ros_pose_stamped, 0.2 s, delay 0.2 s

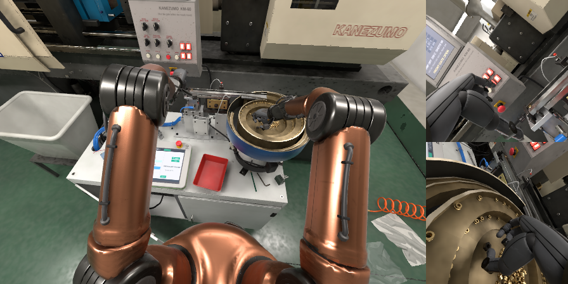R 634 -139 291, 2 0 -100, 80 60 2, 15, tips 14 20 90, 14 59 91, 5 37 63, -9 34 55. L 717 207 438, 57 1 -82, -82 0 -57, 61, tips 12 11 103, 13 -89 104, 5 -36 62, -8 -34 55. Camera 55 8 890, 60 7 -79, 11 -99 0
right_pose: {position: {x: 0.6340, y: -0.1393, z: 0.2909}, orientation: {x: 0.450, y: 0.893, z: 0.006, w: 0.010}}
right_gripper: {position: 0.0153}
right_thumb: {thumb_x: 0.0139, thumb_y: 0.0198, thumb_z: 0.0904}
right_index: {index_x: 0.0142, index_y: 0.0586, index_z: 0.0912}
right_middle: {middle_x: 0.0049, middle_y: 0.0367, middle_z: 0.0628}
right_ring: {ring_x: -0.0085, ring_y: 0.0339, ring_z: 0.0551}
left_pose: {position: {x: 0.7172, y: 0.2073, z: 0.4376}, orientation: {x: -0.675, y: 0.674, z: -0.210, w: 0.214}}
left_gripper: {position: 0.0612}
left_thumb: {thumb_x: 0.0122, thumb_y: 0.0111, thumb_z: 0.1028}
left_index: {index_x: 0.0130, index_y: -0.0892, index_z: 0.1038}
left_middle: {middle_x: 0.0050, middle_y: -0.0363, middle_z: 0.0625}
left_ring: {ring_x: -0.0084, ring_y: -0.0337, ring_z: 0.0553}

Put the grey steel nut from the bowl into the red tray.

right_pose: {position: {x: 0.6335, y: -0.1395, z: 0.2806}, orientation: {x: 0.450, y: 0.893, z: 0.006, w: 0.010}}
right_gripper: {position: 0.0155}
right_thumb: {thumb_x: 0.0139, thumb_y: 0.0197, thumb_z: 0.0904}
right_index: {index_x: 0.0141, index_y: 0.0594, index_z: 0.0914}
right_middle: {middle_x: 0.0049, middle_y: 0.0368, middle_z: 0.0629}
right_ring: {ring_x: -0.0086, ring_y: 0.0339, ring_z: 0.0551}
left_gripper: {position: 0.0610}
left_thumb: {thumb_x: 0.0123, thumb_y: 0.0110, thumb_z: 0.1028}
left_index: {index_x: 0.0130, index_y: -0.0894, index_z: 0.1039}
left_middle: {middle_x: 0.0050, middle_y: -0.0364, middle_z: 0.0619}
left_ring: {ring_x: -0.0084, ring_y: -0.0337, ring_z: 0.0554}
